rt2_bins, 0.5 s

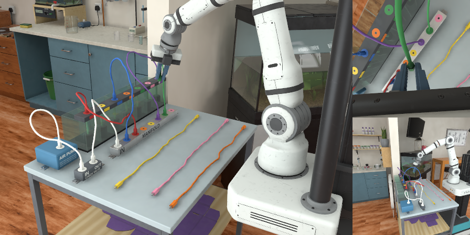R 638 -132 246, 32 -8 -94, -74 -64 -19, 14. Camera -60 984 671, 44 -79 -42, -87 -50 2

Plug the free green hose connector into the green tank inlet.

0 212 88 112 72 108 132 255
